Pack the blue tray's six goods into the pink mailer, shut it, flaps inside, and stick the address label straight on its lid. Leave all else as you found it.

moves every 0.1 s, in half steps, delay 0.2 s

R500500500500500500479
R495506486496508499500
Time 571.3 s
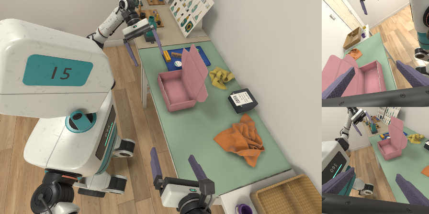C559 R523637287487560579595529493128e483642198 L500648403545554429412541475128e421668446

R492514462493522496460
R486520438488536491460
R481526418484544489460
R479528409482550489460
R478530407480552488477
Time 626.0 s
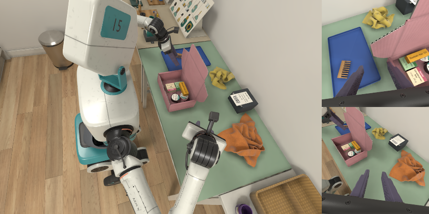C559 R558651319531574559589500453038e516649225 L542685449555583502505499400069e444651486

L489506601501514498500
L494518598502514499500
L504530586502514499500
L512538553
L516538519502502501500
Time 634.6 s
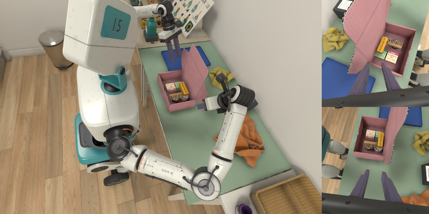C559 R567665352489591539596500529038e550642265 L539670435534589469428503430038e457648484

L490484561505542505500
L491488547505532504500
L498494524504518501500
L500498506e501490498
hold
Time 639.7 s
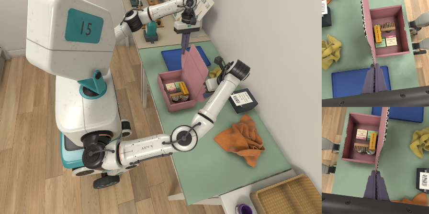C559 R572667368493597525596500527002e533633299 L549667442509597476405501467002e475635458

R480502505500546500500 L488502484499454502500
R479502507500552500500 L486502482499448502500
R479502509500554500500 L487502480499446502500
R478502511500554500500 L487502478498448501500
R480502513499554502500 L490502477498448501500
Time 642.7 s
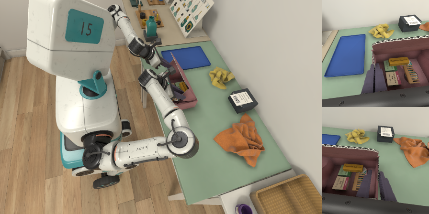C559 R546675373569569520525503403022e528620291 L532677424570567524534498406002e450640474

R503482480491454489500
R513492481491444479500
R518498480492438477500e497540396
R515500481492438475510e488544391
R512502485492438475500e482550400
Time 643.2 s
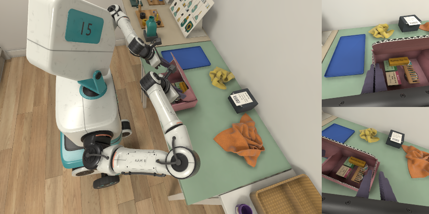C559 R544668369562570536556493417022e528622274 L531677424570567524534498406002e450640474

R511504489490438475539e477552409
R509502496493438473500
R505506505492438475540
R504508507490440475527
R506508508492440475500
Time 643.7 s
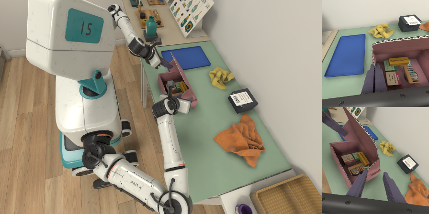C559 R547669365545560567589467469069e522638245 L531677424570567524534498406002e450639474

R506510510492440475500
R504514516492444475500
R507528537496462484500e522514527
R510540555498482493500
R511540553
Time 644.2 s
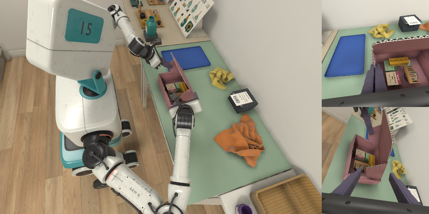C559 R549672369518558579582447520085e523645244 L531677424570567524534498406002e450639474

R508532539501500498460
R504516522501500498460
R500504506500500500460
hold
R500500500500502500460
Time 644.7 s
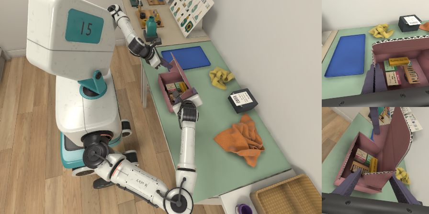C559 R551680380515558580580445525085e528647252 L531677424570567524534498406002e450639474

R500502500500500500490
R500502500498500499490
R500502500498500499490
hold
hold
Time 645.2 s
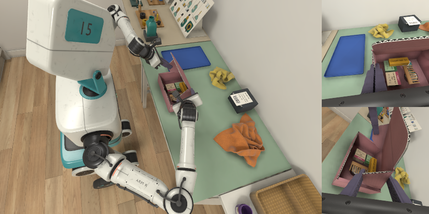C559 R551680380515558580580445524064e528647252 L531677423570567523534497406002e450640475

hold
hold
hold
L500500500500500500512
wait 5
L495492496497500503507
L483474493494500513500e495474495
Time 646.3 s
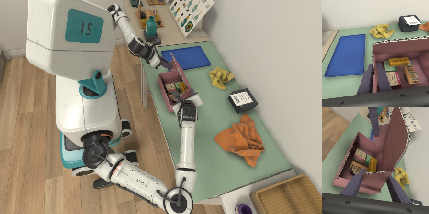C559 R551680380515558580580445524064e528647252 L531677424570567523534497406014e450640475

L472458497497508518500
L465450505500522516500
L467452522503536511503
L475460537510550501500
L491460539514558495509
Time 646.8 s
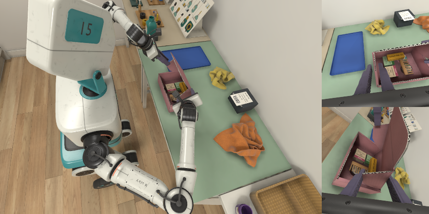C559 R551680380515558580580445524064e528647252 L525668424564575514523499403024e445636475

L507454535514560493500
L524448525514560493516
L538442519515560492500
L548440507515560492503
L549444495514558493500e552476491
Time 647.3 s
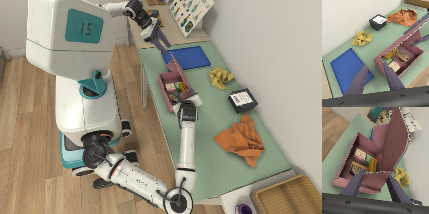C559 R551680380515558580580445524064e528647251 L526654433568572486468512406049e427644479

L545456479512550493500e555474488
L536470466510542492500
L531484448510534494500
L530494427507530496500
L530502413507528496500
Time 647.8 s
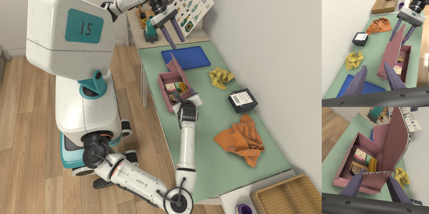C559 R551680380515558580580445524064e528647252 L538642428559571462429524434052e440639477

L527506408507526496500
L526506405505526497500e553484473
L523508407503524497500
L518508420503518497500
L509508442
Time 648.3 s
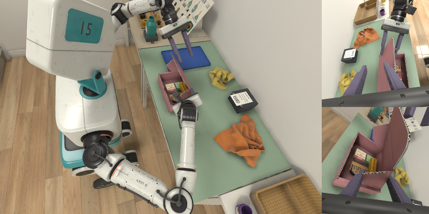C559 R551680380515558580580445524064e528647252 L545643403549573452415529457052e457634470

L497510464501502498500
L481518478
L474522489
L477524494
L481528495
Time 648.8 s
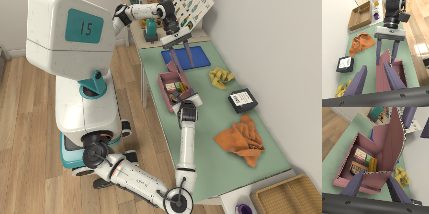C559 R551680380516557580580445524064e528647251 L544647390548572451413532462051e462634467

L483534495
L486540496500502508500
L492544498498502516500
L499548498494500521500
L501550498494500523500
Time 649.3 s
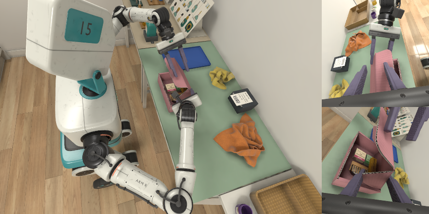C559 R551680380516557581579444524064e528647251 L541654389546573450412529462051e460637469

L502548499496502524500
L508544500495502526500
L514538504493500525500
R500500500 L517534507494500523500
L515528506498500516500
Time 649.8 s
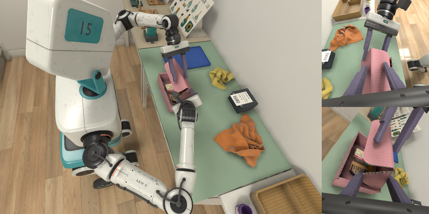C559 R551680380516557581580444524064e528647251 L542664389529578444408507461052e465641468

L507520504500500508500
hold
hold
hold
R500500500498500501520
hold
